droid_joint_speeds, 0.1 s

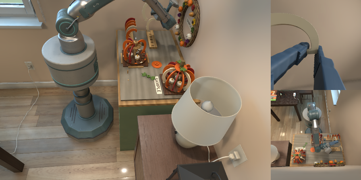R joints -7 53 83 87 101 -27, 600 310 1175, -27 96 11, 33 -1 94, 18. Torso joints 254. Base. Camera 321 -987 1755, 10 63 -77, 99 -8 6

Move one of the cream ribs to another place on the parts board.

[-0.01, 0.11, -0.07, -0.01, 0.05, -0.06, 0.90, 0.000, 0.000, 0.000, 0.00]
